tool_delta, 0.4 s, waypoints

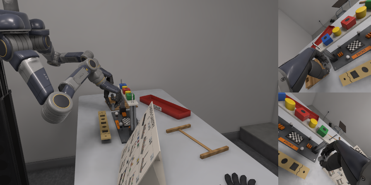R -142 380 1051, -1 100 -1, 97 1 26, 12, tips 16 31 125, 24 60 125, 7 57 126, -10 41 60, -22 40 54. L -223 379 1394, -1 100 0, -97 -1 -24, 13, tips 15 -31 124, 24 -59 126, 7 -58 126, -10 -41 59, -21 -40 53. Base. Camera 1340, -1 29 96, 100 2 0

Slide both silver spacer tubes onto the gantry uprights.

R499548415499500501488t500507499i499497499m500495498r500500500l500500499 L501453416500500500487t501492499i499504499m500504498r500499499l500499499 B500500500
